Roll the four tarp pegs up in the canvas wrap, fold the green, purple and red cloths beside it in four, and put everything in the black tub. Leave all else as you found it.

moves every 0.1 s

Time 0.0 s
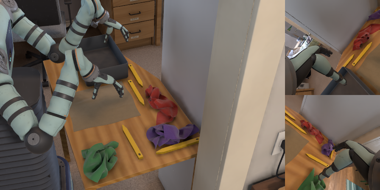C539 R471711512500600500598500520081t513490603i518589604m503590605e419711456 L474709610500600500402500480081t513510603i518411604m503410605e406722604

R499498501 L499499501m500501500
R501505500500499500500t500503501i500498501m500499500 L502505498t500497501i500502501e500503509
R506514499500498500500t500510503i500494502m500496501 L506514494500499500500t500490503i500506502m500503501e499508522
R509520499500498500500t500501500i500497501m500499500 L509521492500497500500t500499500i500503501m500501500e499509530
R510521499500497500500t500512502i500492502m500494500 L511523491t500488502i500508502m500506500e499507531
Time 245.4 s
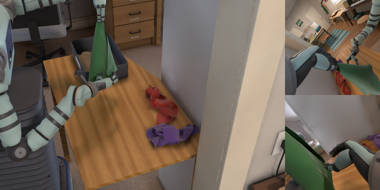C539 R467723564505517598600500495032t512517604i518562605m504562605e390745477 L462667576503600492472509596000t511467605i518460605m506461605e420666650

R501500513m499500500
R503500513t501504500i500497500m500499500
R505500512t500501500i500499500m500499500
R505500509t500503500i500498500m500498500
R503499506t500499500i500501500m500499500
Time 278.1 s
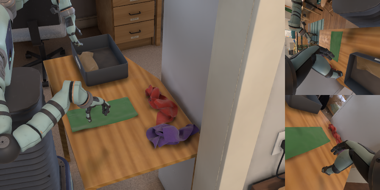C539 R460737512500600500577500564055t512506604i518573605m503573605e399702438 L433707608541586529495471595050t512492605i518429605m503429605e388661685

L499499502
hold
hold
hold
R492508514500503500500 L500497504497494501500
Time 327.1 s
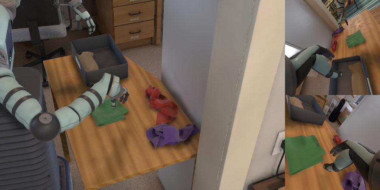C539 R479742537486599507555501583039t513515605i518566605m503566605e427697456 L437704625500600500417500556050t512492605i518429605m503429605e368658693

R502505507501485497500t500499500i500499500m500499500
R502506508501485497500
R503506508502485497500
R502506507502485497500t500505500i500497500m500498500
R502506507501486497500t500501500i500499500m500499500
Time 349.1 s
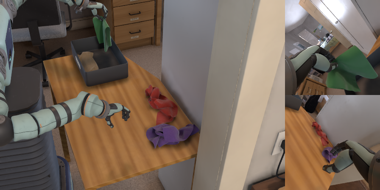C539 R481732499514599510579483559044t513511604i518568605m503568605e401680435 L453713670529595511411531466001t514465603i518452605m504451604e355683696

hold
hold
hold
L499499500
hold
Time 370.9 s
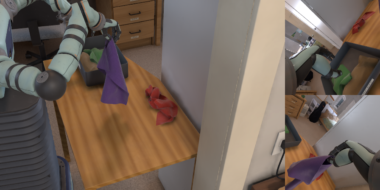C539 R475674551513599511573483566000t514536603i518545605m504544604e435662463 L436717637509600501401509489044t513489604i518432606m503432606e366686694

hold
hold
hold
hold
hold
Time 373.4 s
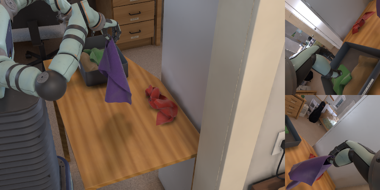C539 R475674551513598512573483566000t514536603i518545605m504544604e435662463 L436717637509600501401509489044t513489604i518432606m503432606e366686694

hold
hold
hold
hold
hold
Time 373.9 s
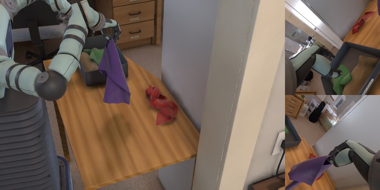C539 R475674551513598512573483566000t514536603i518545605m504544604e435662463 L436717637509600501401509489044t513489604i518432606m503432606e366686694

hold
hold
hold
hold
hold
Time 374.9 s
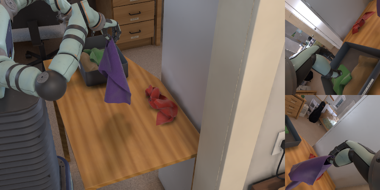C539 R475674551513598512573483566000t514536603i518545605m504544604e435662463 L436717637509600501401509489044t513489604i518432606m503432606e366686694

hold
R497499502499495500500 L506494498495502501500
R494499504499490500500 L513490496491505502500t500499500m500501500
R494499506499488500500 L516489495489506502500i500501500
R494499506499487500500 L516489494489506501500i500500499
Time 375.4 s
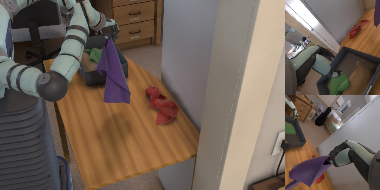C539 R474675553511599512563484576000t514536603i518545605m504544604e436663464 L442713635505599488400505495043t513489604i518432606m503433606e367686694

R493499506499487500500 L515488493489506501500i500501500
R493499505499487500500 L514489492489506501500
R494499505499488500500 L514490492489506501500t500495500i500503500m500502499
R494499505499488500500 L514490492489506502500t500498500i500502500m500501500
R493499506499487500500 L514490491489506502500t500496500i500503500m500502500
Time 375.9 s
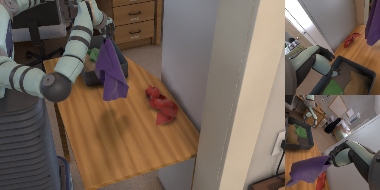C539 R471675556508599512543486589000t513536603i518545605m504544604e438666466 L450708630499595467400501506039t513486604i518435605m503434605e372689692

R493499506499487500500 L514491491489506502500t499500500i500501500m501500500
R494500505499488500500 L514491490489506502500t500501500m500501500
R494499505499488500500 L513491489489505501500t500501500
R493499505499487501500 L512492488489505501500
R493499506499487501500 L512492489490506502500i500501500
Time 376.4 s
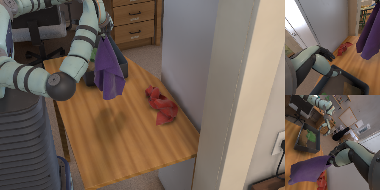C539 R467676560504599511520488597000t513536603i518545605m504544604e440668470 L458704624491586449401500517038t513486604i518436605m503435605e379694688

R493499506500488500500 L512492489490506502500t500495500i500504500m500502500
R494499506499488500500 L511493488489505502500t500499500i500501500m500501500
R494499505499488500500 L511493486490505502500
R493499505499488500500 L511493486491505502500t500501500
R493500505499487500500 L510494485491504503500
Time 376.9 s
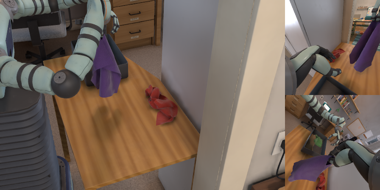C539 R464676563502599510497490599000t513536603i518545605m504544604e443669475 L464700616481574435404499527035t513485604i518437605m503437605e388698682

R493500506499487500500 L510494484491504504500m500501500
R494499506499488500500 L511494484491505503500
R494499506499488500500 L511494484491505503500t500499500i500501500
R494499505499488500500 L510494483491504503500
R493499505499487500500 L510494482491504503500
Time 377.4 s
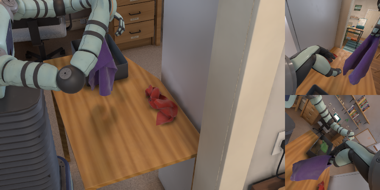C539 R461676566499600508474492596000t512536603i518545605m504544604e445670482 L470697607470560426407498536034t513484604i518438605m503437605e397700674

R493499506499487500500 L510494481491504504500
R493499506499488500500 L510495481491504504500i500501500
R493499506499488500500 L509495480491504503500i500501500
R494499506499488500500 L509495479491504503500
R493500506499488500500 L509496479491504503500
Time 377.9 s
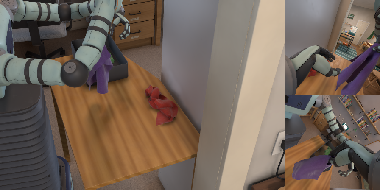C539 R459677570497600506454493588000t512537603i518545605m504544604e447669489 L476695598461546420410498543033t513484604i518439605m503437605e406702664

R493499505499487500500 L509496478491505503500
R493499505499487500500 L508496477491505503500t500499500m500501500
R494499506499489500500 L507496479492504503500
R496499504500493499500 L504497487495502502500
R497498501
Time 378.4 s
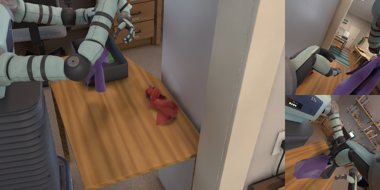C539 R456677573497600504436495577000t512537603i518545605m504544604e449668496 L480693587452531418414500551032t513483604i518439605m503438605e413702653

R498498499500500500500
hold
L498499500
R499499500
hold
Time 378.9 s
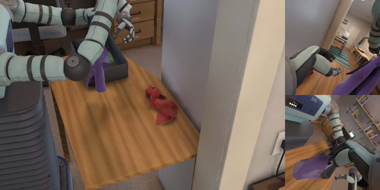C539 R456677572497600504436495577000t512537603i518545605m504544604e449668496 L480694587452531418414500550032t513483604i518439605m503438605e413702653

hold
hold
hold
hold
hold
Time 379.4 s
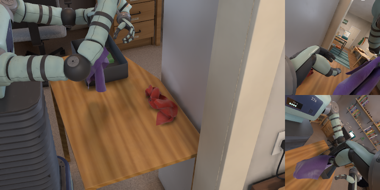C539 R456677572497600504436495577000t512537603i518545605m504544604e449668496 L480693587452531418414500550032t513483604i518439605m503438605e413702653

hold
hold
hold
hold
hold
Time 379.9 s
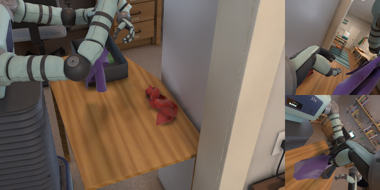C539 R456677572497600504436495577000t512537603i518545605m504544604e449668496 L480694587452531418414500550032t513483604i518439605m503438605e413702653

hold
hold
hold
hold
hold
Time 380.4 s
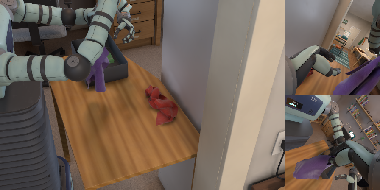C539 R456677572497600504436495577000t512537603i518545605m504544604e449668496 L480694587452531418414500550032t513483604i518439605m503438605e413702653

hold
hold
hold
hold
hold
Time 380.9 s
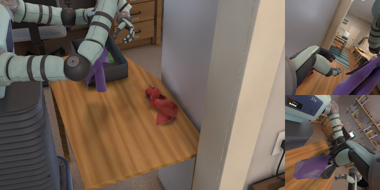C539 R456677572497600504436495577000t512537603i518545605m504544604e449668496 L480694587452531418414500550032t513483604i518439605m503438605e413702653

hold
hold
hold
hold
hold
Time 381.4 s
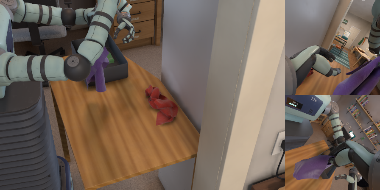C539 R456677572497600504436495577000t512537603i518545605m504544604e449668496 L480694587452531418414500550032t513483604i518439605m503438605e413702653

hold
hold
hold
hold
hold
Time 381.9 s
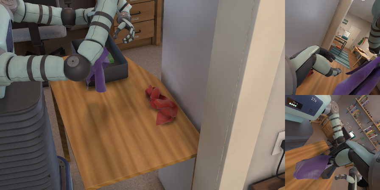C539 R456677572497600504436495577000t512537603i518545605m504544604e449668496 L480694587452531418414500550032t513483604i518439605m503438605e413702653

hold
hold
L494501492t500499500i500501500
L489504484t500494499i500504499m500502499
L487504482t500498500i500502500m500501500
L488504483t500493499i500505499m500503500
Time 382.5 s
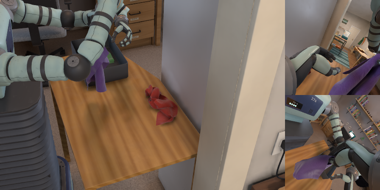C539 R456677572497600504436495577000t512537603i518545605m504544604e449668496 L477695582452531418414500550027t513480604i518441605m503440605e411705653

L489504485t500501500i500499500m500499500
L490504486t500494499i500504500m500502500
L491503486t500502501i500499501
L491503487
L492503488i500498500
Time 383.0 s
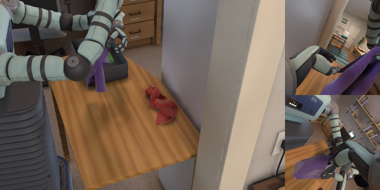C539 R456677572497600504436495577000t512537603i518545605m504544604e449668496 L472698574452531418414500550024t513478604i518443605m503442605e410709651

L492503489
L493502491t500501500
L495501494t500498500i500502500m500502500
L497499497t500494499m500501500
L497499499t500497500m500501500
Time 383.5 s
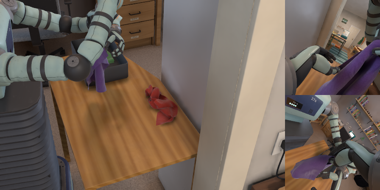C539 R456677572497600504436495577000t512537603i518545605m504544604e449668496 L470700570452531418414500550022t513478605i518443605m503443605e409711651

hold
L497498500t500495499i500504499m500502500
L497498501t500498500i500502500
Lt500497500i500504500m500504500
Lm500504500
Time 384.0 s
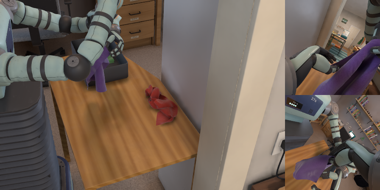C539 R456677572497600504436495577000t512537603i518545605m504544604e449668496 L469700570452531418414500550015t513473604i518446605m503445605e408712651

Li500501500m500501500
Lt500492497i500505498m500502499
Lt500497500i500504500m500504500
Lt500496499i500503500m500502500
Lt501491497i500505498m500503499
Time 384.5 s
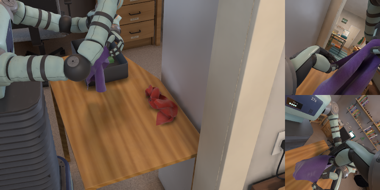C539 R456677572497600504436495577000t512537603i518545605m504544604e449668496 L469700570452531418414500550006t513469604i518451605m503450605e408712651

Lt500502500i500499500m500500501
Lt500498500i500502500m500502500
Lt501491497i499507498m500504499
Lt502485494i499511496m500506497
L498498501t502486494i499510496
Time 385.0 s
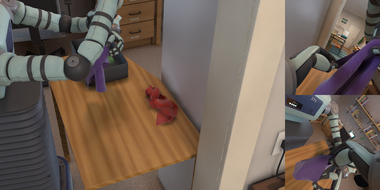C539 R456677572497600504436495577000t512537603i518545605m504544604e449668496 L469700570452531418414500550000t513464602i517454604m503454604e408712651

Lm500503499
hold
Lt502487494i500510496
Li500511496m500502499
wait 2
Lm501503499
Lt502486494
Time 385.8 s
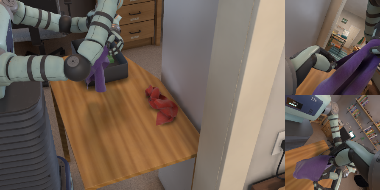C539 R456677572497600504436495577000t512537603i518545605m504544604e449668496 L469700570452531418414500550000t513463602i517455604m503456603e408712651

L498498499
Li500511495
hold
hold
hold
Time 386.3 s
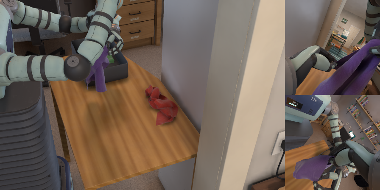C539 R456677572497600504436495577000t512537603i518545605m504544604e449668496 L469699570452531418414500550000t513462602i517455604m504456603e408712651

hold
hold
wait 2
Rt503514494
Rt502507497i499494497m500499499
Rt501496501i499502500m500505501
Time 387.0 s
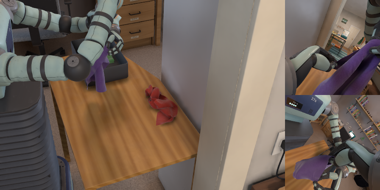C539 R456677572497600504436495577000t512537603i518545605m504544604e449668496 L469699570452531418414500550000t513462602i517455604m504456603e408712651

Rt501491502i500506501m500507502
R498498499t501490502i500506500m500507501
Rm500504500
Rt500497500i500502500m500501500
hold
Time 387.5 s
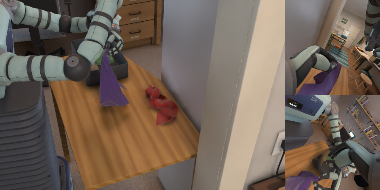C539 R456677572497600504436495577012t513527604i518552605m504552605e449668496 L469699570452531418414500550000t513462602i517455604m504456603e408712651

Rt500497500i500503500m500503500
R499498500
R499497499t500496500i500504500m500504500
R499497499t500496500i500504500m500504500
R499497499t500496500i500504500m500504500
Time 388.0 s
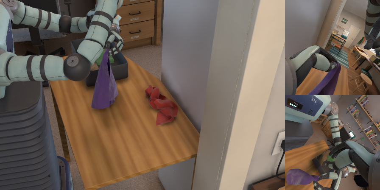C539 R456676572497600504436495577022t512522604i518557605m504557605e449668496 L469699570452531418414500550000t513462602i517455604m504456603e408712651

R499497499t500495500i500504500m500505500
R499496498500502500500i500503500
R499495495500506500500t500496500i500503500m500503500
R501493491500509500500t500496500i500503500m500503500
R502491487500510500500
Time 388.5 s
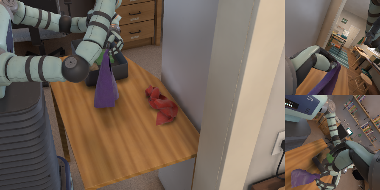C539 R457674569497600505444495583033t512517604i518562605m504562605e448667492 L469699570452531418414500550000t513462602i517455604m504456603e408712651

R503490484500510500500t500497500i500503500m500503500
R504489482500510500500
R504490481500510500500t501498500i500503500m500502500 L498498500501500499500
R504492481500510500500 L498496500503502494500
R504495481500511500500 L498494500505503490500
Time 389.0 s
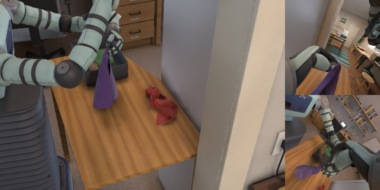C539 R460670559498600505461494592039t513514604i518566605m504565605e445664482 L468699570453536420415504552000t513462602i517455604m504456603e409711651

R505498480500512502500t500499500 L498492501506503489500
R504501480500513504500 L498489502506503489500
R504502479501514504500 L497488502506504489500
R505504478501514504500 L497487502506504490500
R504506477500514504500 L497485502506503490500
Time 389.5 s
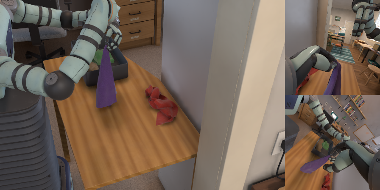C539 R463671549493599508484491598040t513513604i518566605m504565605e439666469 L468695571456553427420513558000t513462602i517455604m504456603e411705652

R504507477500514504500 L497485503505503489500
R504507478501514504500 L496485503505504489500
R505507479501514504500 L496485502506504489500
R504508480501514504500 L497485502506504490500
R503509482501514503500 L496484503507505490500
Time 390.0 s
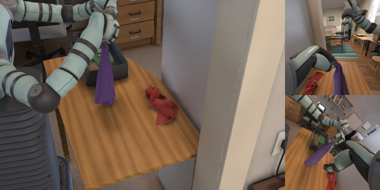C539 R465676536488599512512489599040t513513604i518566605m504565605e430667456 L467688572464568437427522565000t513462602i517455604m504456603e414699653

R503509484500514503500 L495482503507505490500
R503509486501513504500 L495481503507505490500
R503509487504512506500 L494481503507505490500
R503510488505512507500 L494481503507505489500
R503511489505512507500e489509490 L495481503507505489500
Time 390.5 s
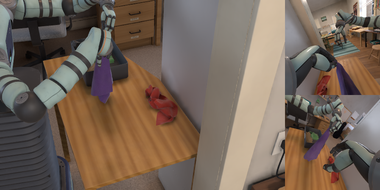C539 R468683528482596522539487591040t513513604i518566605m504565605e422669448 L465678574475584451440526576000t513461602i517455604m504456603e416689654

R503512489506512507500 L495483503507505490500
R504513489506511507500 L495485502507506490500
R503514490506511507500 L495486501507505491500e504489495
R503515491506512506500 L496487502507505492500
R503515492506512506500 L496488501506505494500
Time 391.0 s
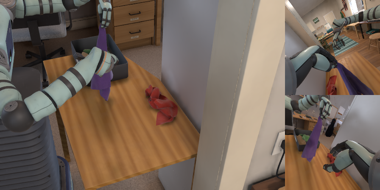C539 R471691522476589538560483578040t513513604i518566605m504565605e414672442 L464671575486593465453524585000t513461602i517455604m504456603e418681652

R502515493505511507500 L496489501506504495500
R501515493505511507500 L496490501507504495500
R501514494506512507500 L497490501507504494500
R501514496506512507500 L497491501506504494500
R500514497506512507500 L496492501506504495500
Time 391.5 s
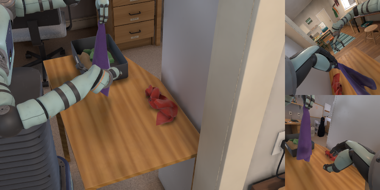C539 R472700519474581553578485561040t513513604i518566605m504565605e408673438 L463667576493597478462518591000t512461602i517455604m504456603e420673650

R499513498506511506500 L497492501506504495500
R498513499507510505500 L497492501506505495500
R498512500509509505500i500499500 L497493501507505494500
R498512500509509505500 L497495500507504494500
R498512501509509504500t500501500m500499500 L498496500505503496500
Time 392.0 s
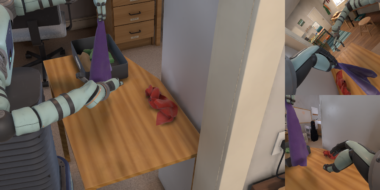C539 R472707519478569569589486543039t513513604i518565605m504565605e402676435 L462664576501599490471510595000t512461602i517455604m504456603e420667648

R498512502509509504500 L498497501503502498500
R498512503509509505500t500502500 L498498501
R497511504509509505500t500501500i500499500
R497511504509509504500t500501500
R497511504509509504500
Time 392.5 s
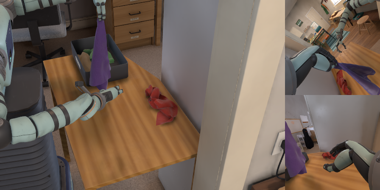C539 R472713521485555582596487526037t513514604i518564605m504564605e399682434 L462664576502600492472508596000t512461602i517455604m504456603e421666648

R496511506509508504500t500501500
R496511507509509504500m500499500
R496509506508508504500
R497504504
hold
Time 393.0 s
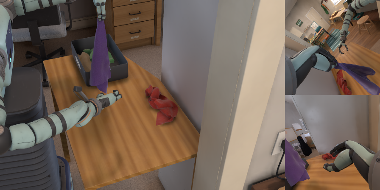C539 R471719524493542590599492512036t513515604i518564605m504564605e397688434 L462664576502600492472508596000t512461602i517455604m504456603e421666648

R499498501
hold
hold
hold
R499498501 L498498502
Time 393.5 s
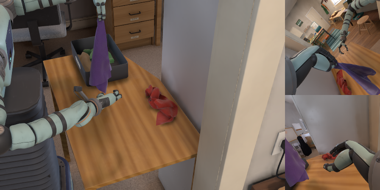C539 R471719524493542590599491512036t513515604i518564605m504564605e397688434 L462664576502600492472508596000t512461602i517455604m504456603e421666648

R499498502
hold
R498498501
hold
hold
R503500502501497501500i500499500 L497499498501504499500
